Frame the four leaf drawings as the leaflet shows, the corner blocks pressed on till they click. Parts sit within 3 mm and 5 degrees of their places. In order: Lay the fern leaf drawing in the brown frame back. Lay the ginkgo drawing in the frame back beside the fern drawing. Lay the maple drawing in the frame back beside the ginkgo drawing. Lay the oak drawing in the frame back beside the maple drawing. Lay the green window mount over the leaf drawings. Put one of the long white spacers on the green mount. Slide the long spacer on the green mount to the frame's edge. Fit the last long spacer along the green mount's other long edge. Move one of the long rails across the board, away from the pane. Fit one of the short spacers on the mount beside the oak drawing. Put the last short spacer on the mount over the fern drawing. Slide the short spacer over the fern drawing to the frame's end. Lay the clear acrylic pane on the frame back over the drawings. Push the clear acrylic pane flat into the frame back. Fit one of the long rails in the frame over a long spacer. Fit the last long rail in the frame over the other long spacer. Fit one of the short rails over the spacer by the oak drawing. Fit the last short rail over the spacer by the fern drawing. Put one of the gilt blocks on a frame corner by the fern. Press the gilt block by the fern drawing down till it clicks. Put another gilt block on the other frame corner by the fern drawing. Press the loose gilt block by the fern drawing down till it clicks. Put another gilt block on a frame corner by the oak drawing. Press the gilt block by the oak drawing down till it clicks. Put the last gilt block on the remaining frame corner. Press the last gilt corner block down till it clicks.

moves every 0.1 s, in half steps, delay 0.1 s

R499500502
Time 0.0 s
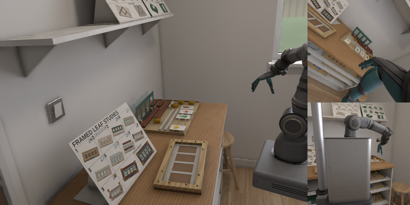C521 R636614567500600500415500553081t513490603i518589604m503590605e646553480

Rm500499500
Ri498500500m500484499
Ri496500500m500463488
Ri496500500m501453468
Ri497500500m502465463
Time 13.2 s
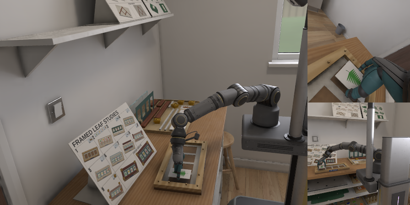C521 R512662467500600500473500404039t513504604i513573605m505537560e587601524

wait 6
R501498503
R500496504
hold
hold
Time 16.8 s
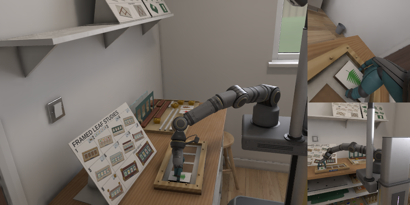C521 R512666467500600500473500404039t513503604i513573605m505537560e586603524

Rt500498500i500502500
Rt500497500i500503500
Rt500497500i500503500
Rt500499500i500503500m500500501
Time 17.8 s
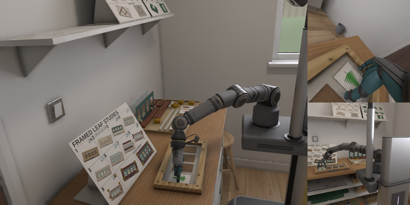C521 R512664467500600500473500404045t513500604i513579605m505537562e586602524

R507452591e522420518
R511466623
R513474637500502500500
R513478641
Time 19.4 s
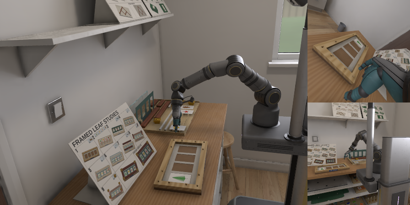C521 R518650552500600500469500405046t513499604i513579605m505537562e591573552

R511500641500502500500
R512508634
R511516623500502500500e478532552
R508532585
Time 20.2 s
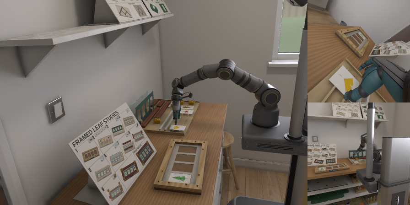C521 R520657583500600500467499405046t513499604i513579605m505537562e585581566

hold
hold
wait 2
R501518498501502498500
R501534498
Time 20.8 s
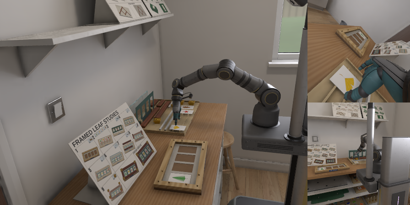C521 R520657583500600500467500406046t513499604i513579605m505537562e585581567

R502546496
R500544500
R500538500
R500528500
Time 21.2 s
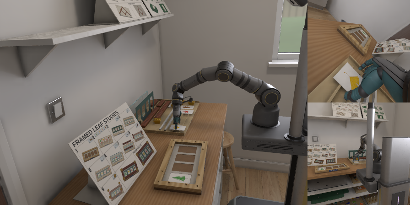C521 R521664582501600500466500406046t513499604i513579605m505537562e583583567

R500516500
hold
hold
hold
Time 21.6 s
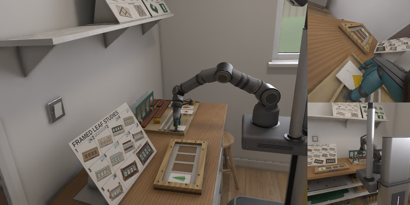C521 R521667582500600500466500406046t513499604i513579605m505537562e582585567

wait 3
Rt500506500i500494500
hold
Ri500494500
Rt500505500i500495500
Rt500502500i500496500
Rm500500499
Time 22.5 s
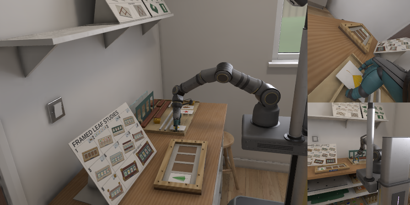C521 R521667582500600500466500406038t512504604i513574605m505537562e583585567

R499492502m500500498
R499478502
R500472500
R502478501
hold
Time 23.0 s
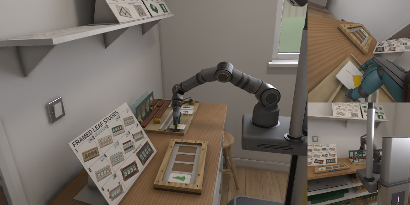C521 R520665582500600500466500406039t512503604i513573605m505537560e583584567

hold
hold
R499492475
R497482445e509480464
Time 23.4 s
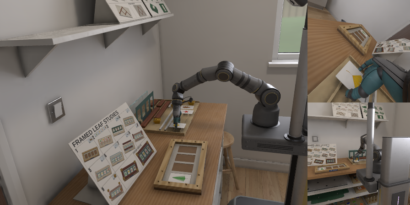C521 R521663582500600500466500406039t512503604i513573605m505537560e584583567

R496472408500498500500
R496464385
R495462374500498500500
R496460368500498500500
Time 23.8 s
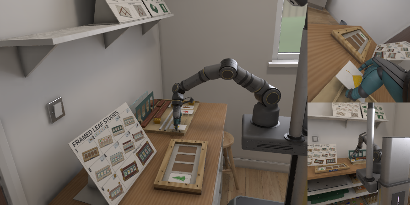C521 R520659567500600500467500406039t512503604i513573605m505537560e586579560

R497462366500496500500
R497466366e528480445
R495474365498496499500
R494480362
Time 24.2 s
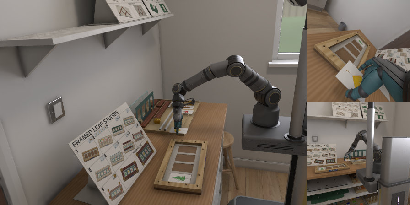C521 R519653545500600501469501405039t512503604i513573605m505537560e591573551

R494488362
R496494363499498502500
R496502363499496502500
R496508363e501522446
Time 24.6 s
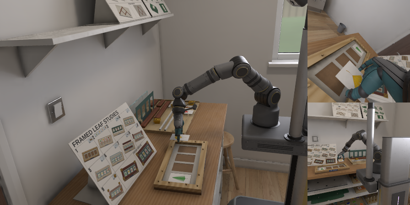C521 R518651521500600500470501405039t512503604i513573605m505537560e594573543

R494512362
R494516362500498500500
R495522369
R497530384499496502500
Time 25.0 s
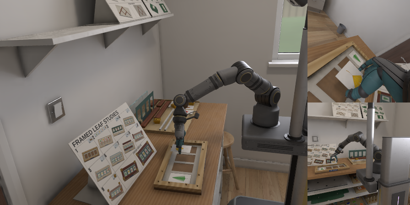C521 R517654498501600501472501404039t512503604i513573605m505537560e594577535

R498540420
R499546459
R499536488
hold
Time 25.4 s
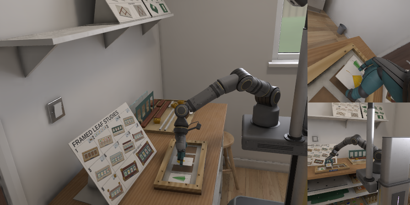C521 R517660485500600501473501404039t512503604i513573605m505537560e592584529

hold
hold
hold
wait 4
R501512503
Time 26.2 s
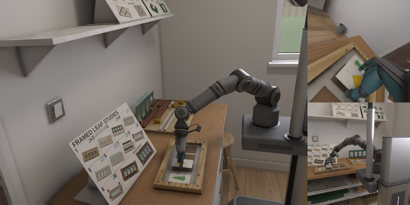C521 R517662485500600500473500404039t512503604i513573605m505537560e591585529

R501524503
R501526503
hold
hold
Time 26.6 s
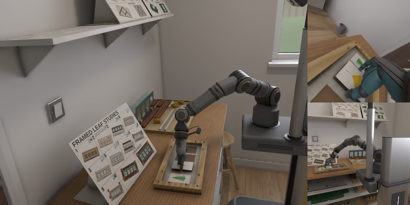C521 R517665485500600500473500404039t512503604i513573605m505537560e591586529

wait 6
Rt500502500i500499500
Rt501500500i500499500
Rt500499500i500501500
Rt500498500i500502500
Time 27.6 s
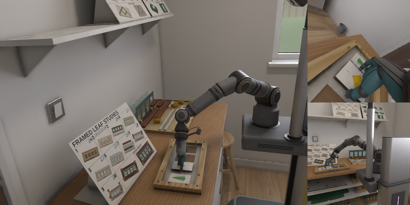C521 R517666485500600500473500404040t513503604i513574605m505537560e590586529

Rt500497500i500503500
Rt500497500i500503500
Rt500499500i500503500m500500501
Rm500500502
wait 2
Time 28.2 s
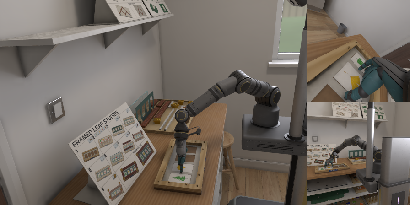C521 R517666485500600500473500404045t513500604i513578605m505536561e590586529

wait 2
R500472504
R502450514e513478502
R505442547e518462514
R508454585
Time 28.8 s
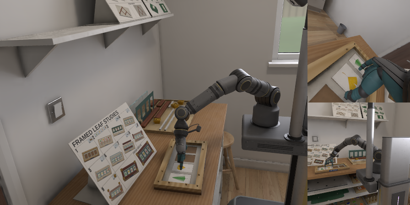C521 R517661486500600500473500404045t513500604i513578605m505537562e591585529

R511470615
R512480630501502498500
R514486635
R514486635501502498500e506470546
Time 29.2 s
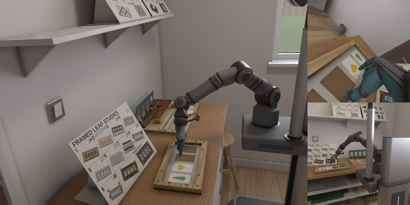C521 R519656504500600500472500404045t513500604i513578605m505537562e594577535

R514486635e505476543
R514488635e501482541
R514488635500502500500
R514488635
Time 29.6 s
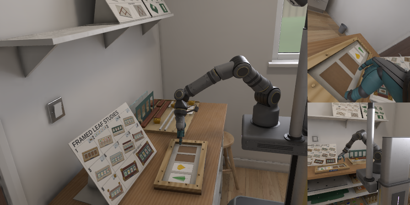C521 R521654527500600500472500404045t513500604i513578605m505537562e595572543

R516488636500502500500
R517490634501502498500
R518490635
R518492635501502498500e487506543
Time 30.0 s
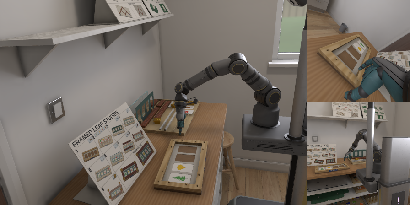C521 R523652549500600500470500404045t513500604i513578605m505537562e594570551

R521492634500502500500e485510542
R521494634
R524494634500502500500
R523496635
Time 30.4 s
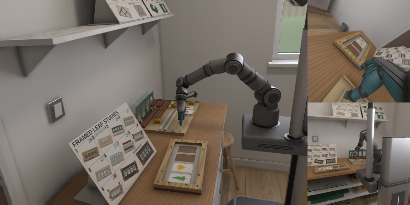C521 R526651572500600500469500405045t513500604i513578605m505537562e592572558

R526496634
R526498633500502500500
R529498632e485534564
R529500632500504500500e486540567
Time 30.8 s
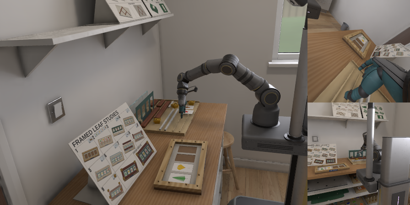C521 R530650594500600500469500405045t513500604i513578605m505537562e589575569

R529500632e489546571
R529500632
R531500633
R530502630500502500500
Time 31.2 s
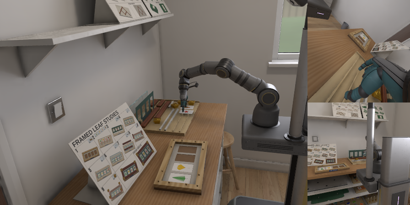C521 R535650616500600500467500405045t513500604i513578605m505537562e587582581

R528508625
R525518609
R518532574502502501500
R509540539
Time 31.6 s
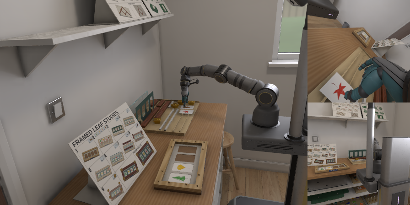C521 R540652636501600500467500406045t513500604i513578605m505537562e590595597

R503532513
hold
hold
hold
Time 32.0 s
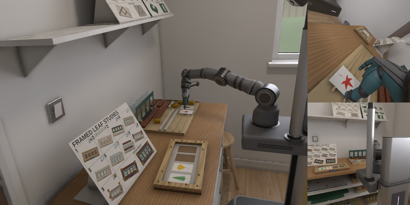C521 R540657639500600500466500406045t513500604i513578605m505537562e591600601

R500500500
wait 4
R501500498
hold
hold
hold
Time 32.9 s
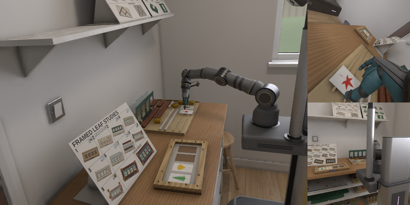C521 R540657639500600500466500406045t513500604i513578605m505537562e591600601

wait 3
R499516502
R499532502498498499500
R499544502
R500544500
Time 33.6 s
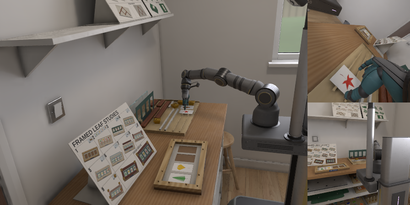C521 R540659639500600500466500406045t513500604i513578605m505537562e591601602

R500536500
R500528500
R500516500
R500508500
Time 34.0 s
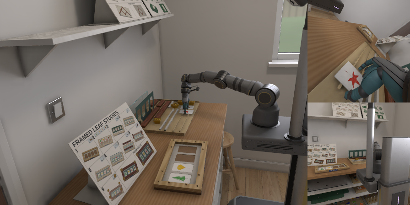C521 R540666639500600500467500406045t513500604i513578605m505537562e591605603

hold
hold
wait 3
Rt500506500i500493500
hold
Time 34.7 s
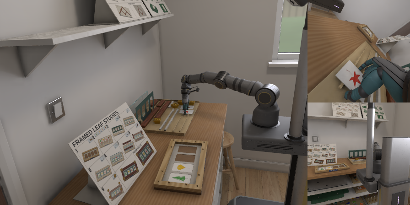C521 R540667639500600500467500406044t513500604i513578605m505537562e590606603

Rt500506500i500494500
Rt500502501
Rt500503501i500496501m500500499
Rm500500498
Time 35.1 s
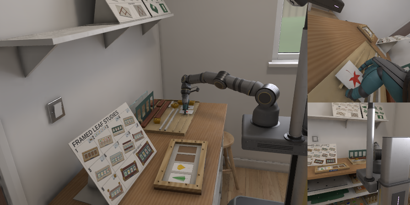C521 R540667639500600500467500406039t513504604i512573605m505537562e590606603

R500492500
R500478500m500500498
R500472500
hold
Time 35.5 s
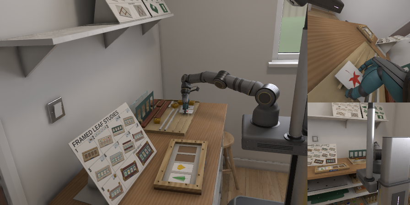C521 R540665639500600500467500406039t513504605i512573606m505537560e591605603

hold
hold
hold
R496492473e482472469
R492486442
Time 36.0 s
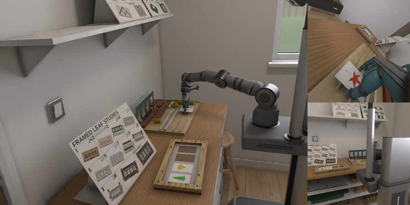C521 R540664639500600500467500406039t513503605i512573606m505537559e591604602

R487476403
R485472380500498500500
R483470366
R483470361500496500500
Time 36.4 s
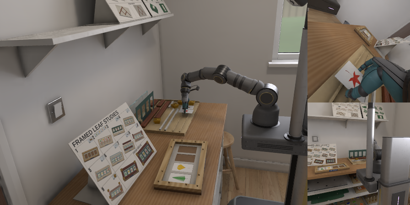C521 R538661626500600500467500406039t513503605i512573606m505537559e587592590

R482470360e510428406
R482470360e516438412
R482472360499498497500e520446418
R482476360e525452425
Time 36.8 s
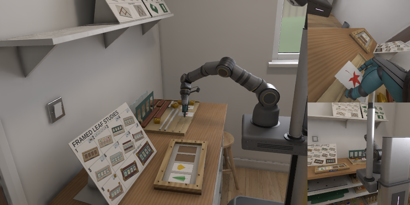C521 R535656603500600500468500405039t513503605i512573606m505537559e588579574

R482480360498496499500e527458433
R482482360e529466439
R480486359e529472443
R480490359500498500500e526478446
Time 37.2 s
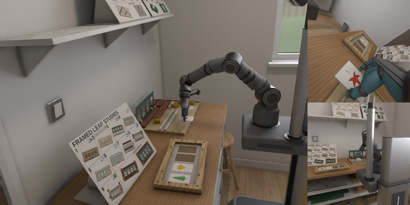C521 R532652579500600500470500405039t513503605i512573606m505537559e592571562

R480494359500498500500e522482448
R482498360e518488451
R482502360500498500500
R482506360500498500500
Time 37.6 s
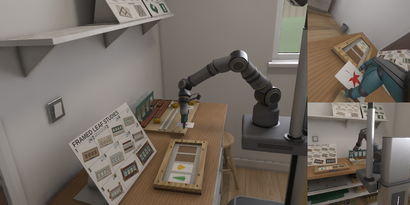C521 R529651556500600500471500404039t513503605i512573606m505537559e597568553

R480508359499496502500
R480510359
R480510359e496518451
R481512362e493524447
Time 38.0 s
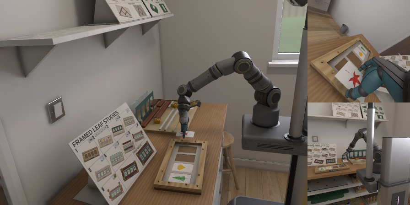C521 R526653532500600501472501404039t513503605i512573606m505537559e598568546

R482518367500498500500
R484526382
R488538418
R493544456
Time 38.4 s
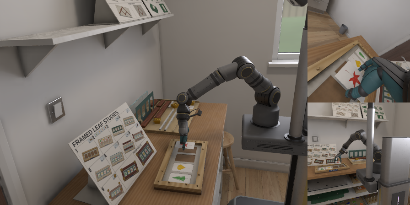C521 R523656509501600501473501404039t513503605i512573606m505537559e596573538

R498536486
hold
hold
hold
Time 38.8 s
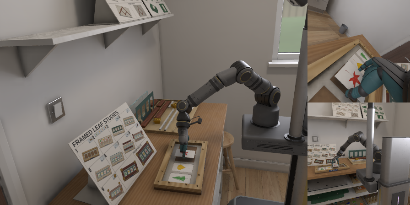C521 R522662503500600501473501404039t513503605i512573606m505537559e594577535

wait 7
R501498503
hold
R500498504
hold
hold
hold
R501514503
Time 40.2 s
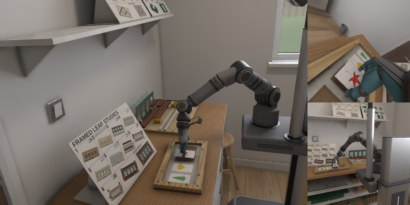C521 R522662504500600501473501404039t513503605i512573606m505537559e594577535

R501526503500498500500
R501526503
hold
hold
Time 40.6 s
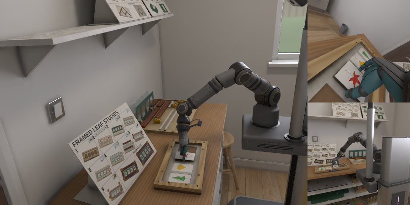C521 R522665504500600501474501403039t513503605i512573606m505537559e593578535

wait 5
R499500502
hold
hold
hold
hold
R500500500
hold
hold
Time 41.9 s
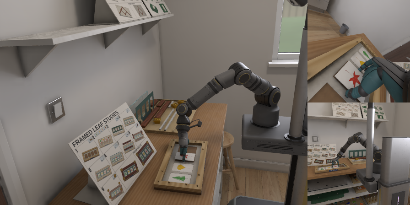C521 R521666504500600501474501403039t513503605i512573606m505537559e592579535

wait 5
R501496503
hold
hold
hold
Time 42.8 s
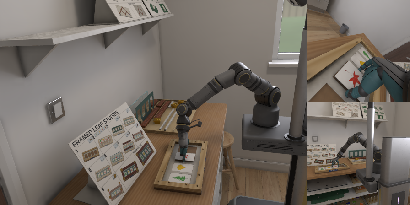C521 R521666504500600501474501403039t513503605i512573606m505537559e592579535

R502498501
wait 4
Rt500502500i500499500
Rt501500500i500499500
Rt500499500i500501500
Rt500499500i500501500
